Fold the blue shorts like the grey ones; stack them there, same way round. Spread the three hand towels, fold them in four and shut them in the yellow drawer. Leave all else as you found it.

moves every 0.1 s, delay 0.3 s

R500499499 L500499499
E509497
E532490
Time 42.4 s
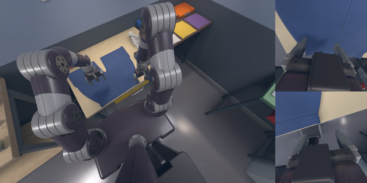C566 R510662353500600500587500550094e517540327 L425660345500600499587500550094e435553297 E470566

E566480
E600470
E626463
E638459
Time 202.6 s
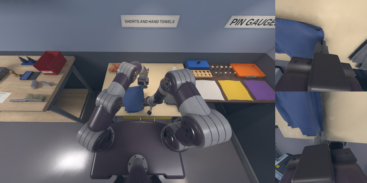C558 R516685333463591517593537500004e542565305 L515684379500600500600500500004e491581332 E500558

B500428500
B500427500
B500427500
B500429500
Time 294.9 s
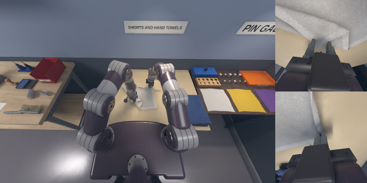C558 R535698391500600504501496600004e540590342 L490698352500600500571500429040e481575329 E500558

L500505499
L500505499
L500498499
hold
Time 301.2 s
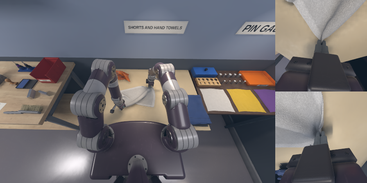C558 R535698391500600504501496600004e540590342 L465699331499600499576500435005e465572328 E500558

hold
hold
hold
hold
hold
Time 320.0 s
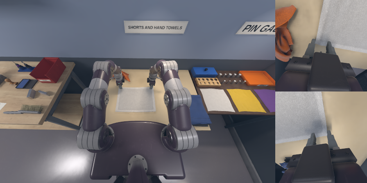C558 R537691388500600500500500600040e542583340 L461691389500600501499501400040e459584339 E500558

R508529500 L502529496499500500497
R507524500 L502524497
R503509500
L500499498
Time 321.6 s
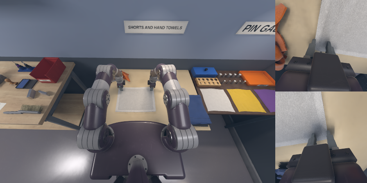C558 R539702388500600500500500600037e543592342 L461701388500600500499500400037e459592341 E500558

hold
hold
hold
hold
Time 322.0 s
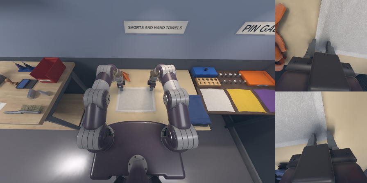C558 R539702389500600500500500600037e543593342 L461702388500600500499500400037e459592342 E500558

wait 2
R500500499 L500500499
hold
R500501499500500500494 L500500499500500500494
hold
R500500499
hold
R500501499500500500494 L500501499500500500494
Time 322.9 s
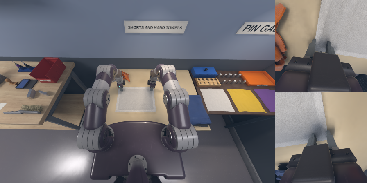C558 R539702388500600500500500600032e543593342 L461702388500600500499500400035e459592341 E500558

hold
R500500499500500500497 L500500499
R500500499500500500490
hold
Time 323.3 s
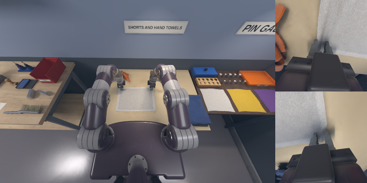C558 R539702388500600500500500600026e543593342 L461702388500600499499499400025e459592342 E500558

R500501499501500500509
hold
R500500499500500500500
hold
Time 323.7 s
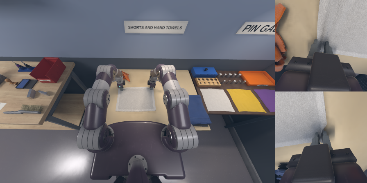C558 R539702388500600500500500600016e543593342 L461702388500600499499499400025e459592342 E500558

R500501499
hold
hold
hold
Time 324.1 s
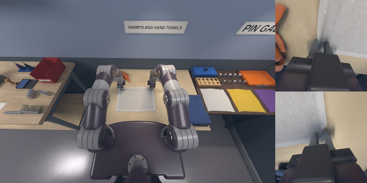C558 R539702388500600500500500600025e543593342 L461702388500600499499499400025e459592342 E500558

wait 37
R500501499500500500494 L499500499500500500490
L499500499500500500490
R501500499
L500500500500500500503
R500501499
R500501499 L500500499
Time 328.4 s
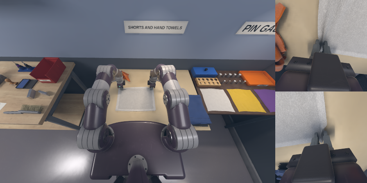C558 R539702388500600500500500600019e543593342 L461702388500600499499499400015e459592342 E500558

hold
hold
R500501499500500500493 L500501499501500500494
hold
L500500499500500500497
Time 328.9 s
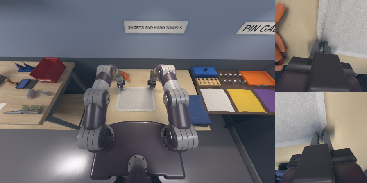C558 R539702388500600500500500600019e543593342 L461702388500600499499499400019e459593342 E500558

hold
R501500499500500500488 L500500500500500500490
hold
R501501499
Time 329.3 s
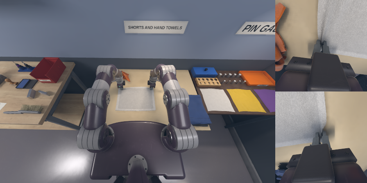C558 R539702389500600500500500600012e543593342 L461702388500600500499500400010e459592342 E500558

L499500499
hold
hold
L500501499
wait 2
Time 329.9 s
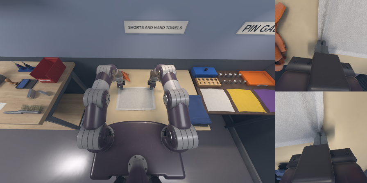C558 R539702388500600500500500600004e543593342 L461702388500600500499500400004e459592342 E500558

R500494498 L500494498
R500486496 L500486496
R500478493 L500478493
R500473490 L500473489
R499472487 L501472487
R499475485 L501475485
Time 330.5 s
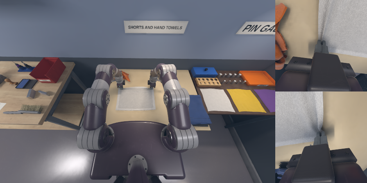C558 R539700387500600500500500600004e543590341 L461700387500600500499500400004e459590340 E500558

R500477483 L500477482
R500478479 L500478479
R500480476 L500480476
R500483474 L500483473
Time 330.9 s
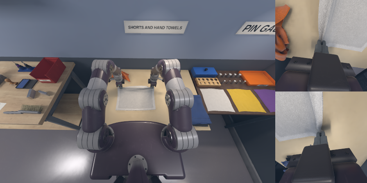C558 R539689383500600501500499600004e543579337 L461689383500600500499500400004e459578337 E500558

R500487472 L499486472
R500489471 L500489472
R500492471 L500492471
R500495471 L500495471
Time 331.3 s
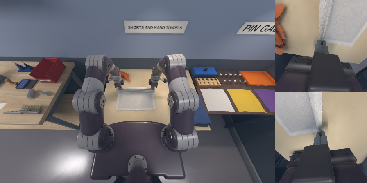C558 R539681374500600501500499600004e543568332 L461681373500600500499500400004e459568331 E500558

R500499470 L500499470
R500504471 L500504471
R500509472 L499509472
R500514472 L499513473
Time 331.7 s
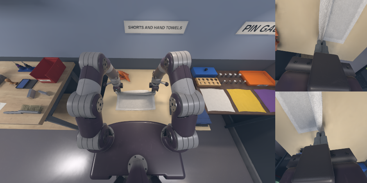C558 R539678362500600501501499600004e542560326 L461678361500600500499500400004e459560325 E500558

R500515475 L500515474
R500517476 L500518475
R500518477 L500519478
R500520479 L500520480
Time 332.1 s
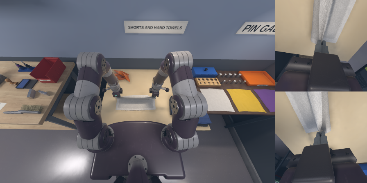C558 R539681351500600500500500600004e542559324 L461681350500600500499500400004e459559323 E500558

R500522481 L500522481
R500524483 L500523482
R500521487 L500520487
R500516491 L500516491
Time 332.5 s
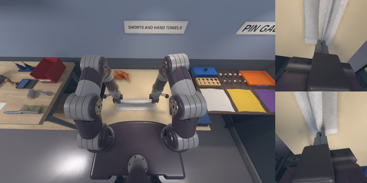C558 R539689342500600500500500600004e541564325 L461689341500600500499500400004e459564324 E500558

R500508495 L500509494
R501502497
Re501502489 Le499502491
R500500500
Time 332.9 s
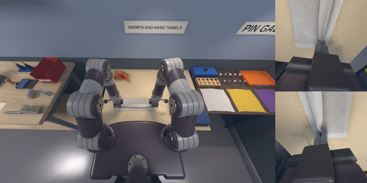C558 R538698336500600500500500600004e539571328 L461698335500600500499500400004e460571327 E500558

Re500502489
Re501501489
Re501501489
Re501501489
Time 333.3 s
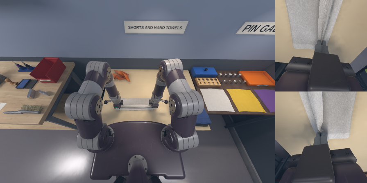C558 R539699336500600500500500600004e539572328 L461699335500600500499500400004e460572325 E500558

Re501501489
Re501501489
Re501501489
Re501501489
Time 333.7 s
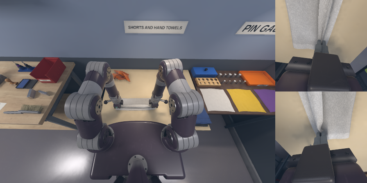C558 R538699336500600500500500600004e539572328 L461699335500600500499500400004e460572325 E500558

Re501501489
Re501501489
Re501501489
Re501501489
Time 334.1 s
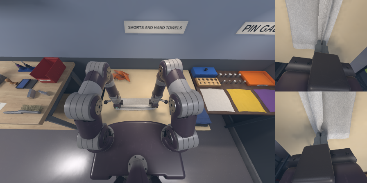C558 R538699336500600500500500600004e539572328 L461699335500600500499500400004e460572325 E500558

Re501501489
Re501501489
Re501501489
Re501501489
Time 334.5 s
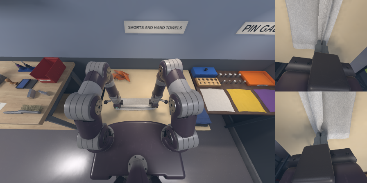C558 R538699336500600500500500600004e539572328 L461699335500600500499500400004e460572325 E500558

hold
hold
R500497506 L500496505
R500494513 L500494509500499501500
R500495510 L499495507
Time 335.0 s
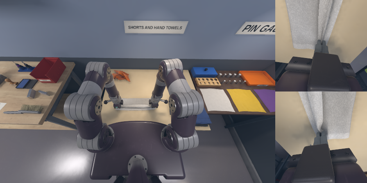C558 R538699336500600500500500600004e539572328 L461699335500600500499500400004e460572325 E500558

Re498498513
Re498498513 L500499500
R500499499
Re498498513
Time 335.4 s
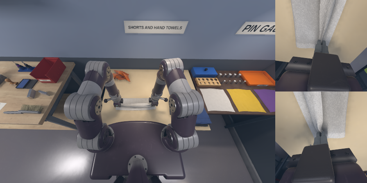C558 R538697339500600500500500600004e540571328 L461697338500600500500500400004e460571325 E500558

hold
hold
R500499494500500500536 L500499494500500500536
R500498489 L500498489
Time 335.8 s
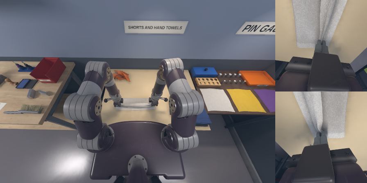C558 R538697339500600500500500600004e540571328 L461697338499600500500500400004e460571324 E500558

R500497487 L500498487
R501496488 L500496488
R500490492 L500490492
R500483496 L500483496
R500478499 L500478499
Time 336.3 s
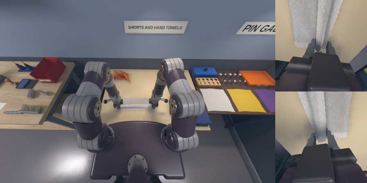C558 R538697336500600500500500600040e539570327 L460697335499600500500500400040e460570323 E500558

R500478499 L500478499
R500486499 L501485499
R500495499
hold
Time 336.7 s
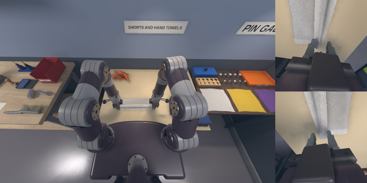C558 R538691334500600500500500600040e540564324 L460691333499600500500500400040e460565319 E500558

hold
hold
R498499502501500500494 L504499502500500499494
R495499506501500500485 L508500506500500499485
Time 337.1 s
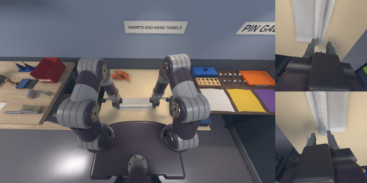C558 R538687335500600500500500600040e540561322 L461687333499600500500500400040e460561318 E500558

R492500511500500500500 L512501511
R491502513500500500490 L515501514501501500490
R490502513 L516502515
R490502512500500500492 L515502514500500500492
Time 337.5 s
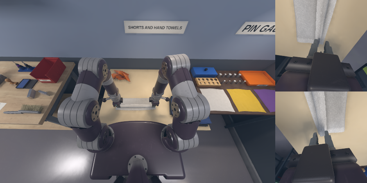C558 R537687336500600501501499600025e539561322 L462687334500600500500500400025e461562319 E500558

R490503511 L513503513
R490504512500500501495 L511504512500500499495
R491505512 L510505512
R491507512 L509507512
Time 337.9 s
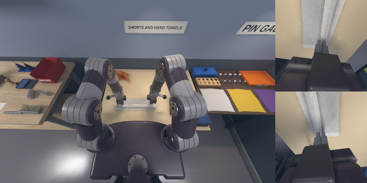C558 R533688341500600500501500600005e537563324 L468688340500600500500500400005e465564321 E500558

R490510511 L508510512
R489513510 L507513511
R492515507501500500500 L504515507
R496517503 L502517503
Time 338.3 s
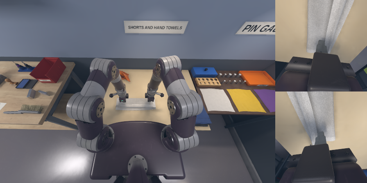C558 R530691347500600500501500600000e534567326 L473691346500600499500499400000e468567323 E500558

R499515500 L501515500
R500511498 L501511498
R500505498 L500505498
hold
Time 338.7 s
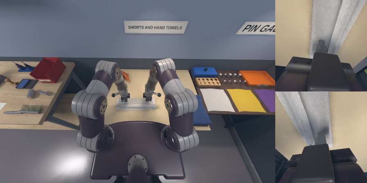C558 R526697350500600500500500600000e532573329 L475697349500600499500499400000e469574327 E500558

R500500499
L500500499
hold
R500499499
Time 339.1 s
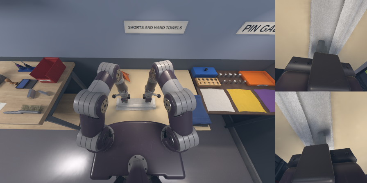C558 R526701350500600500501500600000e531576330 L475701349500600500499500400000e470577328 E500558

R500499497 L500499497
R500499493 L500499493
R500499489 L500499488
R500500484 L500499485
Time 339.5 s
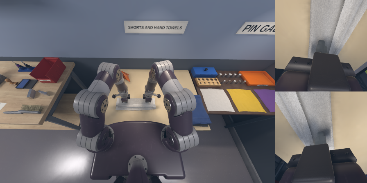C558 R526701350500600500501500600000e531576330 L475701349500600500500500400000e470577328 E500558

R500500482 L500500482
R501499482 L500500482
R501499482 L499499481
R502500481 L499499482
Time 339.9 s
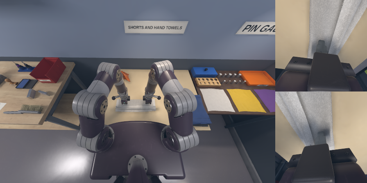C558 R526701345500600500501500600000e531575329 L475701344500600500499500400000e470576327 E500558

R502500482 L499500482e502499492
R501500482e500500498 L499500482e500500489
R501499482e498499500 L498499482e499500487
R502499482e498499502 L498499482e499499489
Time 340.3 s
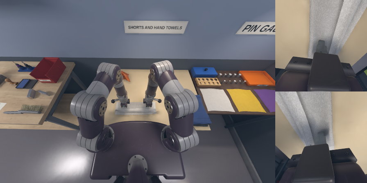C558 R527700338500600501501500600000e530574327 L474700337500600500499500400000e471574325 E500558

R503499482 L497499482e500498490
R503497481 L497497481e500497490
R504494483e499498498 L497495483e498495487
R505493486 L497493486
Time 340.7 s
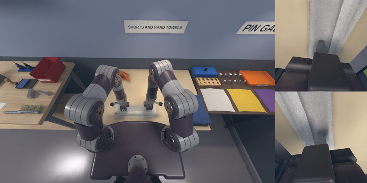C558 R527700331500600500501500600000e529573327 L474700330500600500500500400000e471574320 E500558

R506492491 L496491490500500500500
R507490494e509491490 L494489492e498495498
R509487495 L493487495
R511485495 L492486495
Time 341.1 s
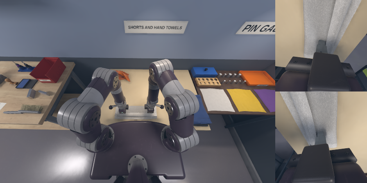C558 R529698325500600500501500600000e528571326 L472698324500600500500500400000e469572315 E500558

R510485496 L492485496
R508487497 L492487498e494488500
R506491498e503494499 L495491499e497491504
Re502497497 Le499496504
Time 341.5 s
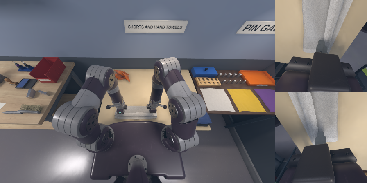C558 R533692323500600500501500600000e532565322 L469692322500600500499500400000e467566312 E500558

L499500499
hold
hold
hold
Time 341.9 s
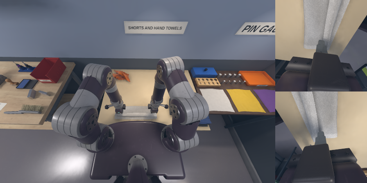C558 R535691322500600500500500600000e535563321 L468690322500600500499500400000e465564312 E500558

hold
R500499500
R500499501 L501499500 B499500500
R500499501 L500499501 B498500500
R500499501 L500499502 B497500500
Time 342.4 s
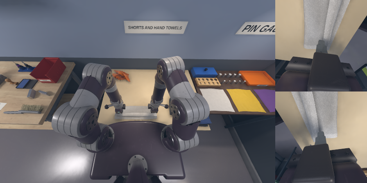C558 R535690322500600500501500600000e535563321 L467690322500600500499500400000e465564312 E500558

R500499502 L500499503 B497500500
R500500504 L500499504 B496500500
R500500505 L500500504 B495500500
R500499505e501500500 L500500505e501500508 B494500500
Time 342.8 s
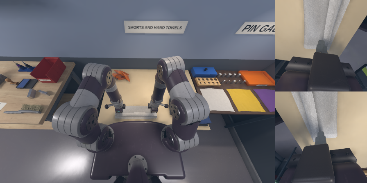C558 R535690323500600500501500600000e535563321 L467690323500600500499500400000e465564312 E500558

R500499504e501500500 L500499505e501500507 B494500500
R500499506e501501502 L500499506e500500506 B493500500
R500500507e500501503 L500499507 B493500499
R500499507e500500503 L500499507e500500502 B492500499
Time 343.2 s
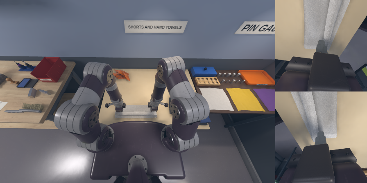C558 R535691326500600500501500600000e536563321 L467691325500600500499500400000e465564315 E500558

R500499508 L500500507 B492500500
R500499508 L500499507 B491500500
R500499508 L500499508 B491500500
R500499508 L500499509 B491500500
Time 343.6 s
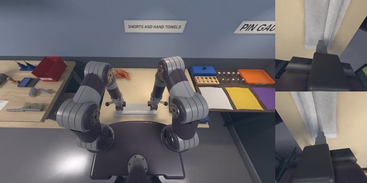C558 R535691329500600500501500600000e536564322 L467691328500600500500500400000e465565316 E500558

R500499508 L500499508 B491500500
R500499510e501501501 L500499509e500501507 B490500499
R500499509 L500499509 B490500499
R500499509 L500500508 B491500500
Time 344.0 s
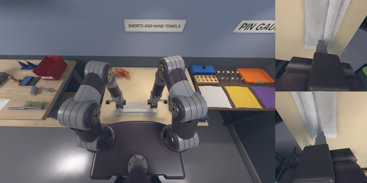C558 R535691333500600500501500600000e536564324 L467691332500600500499500400000e465565318 E500558

R500500509 L500500509 B491500500
R499500509 L499499509 B490500500
R499499509 L500499509 B490500500
R500499508 L500499508 B491500500
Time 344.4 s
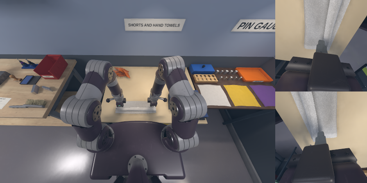C558 R535691337500600500501500600000e537565324 L467691336500600500499500400000e464566320 E500558

R501499507 L500499508 B491500500
R500500508 L500499509 B491500499
R500499508 L500499507 B492500499
R500499507 L500499506 B493500500
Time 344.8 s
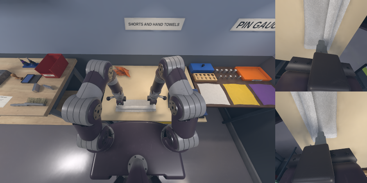C558 R535691341500600500501500600000e537566325 L467691340500600500499500400000e464567321 E500558

R500499507 L500499507 B493500500
R500499506 L500500506 B493500500
R500499505 L500499505 B494500500
R500499504 L500499504 B494500500
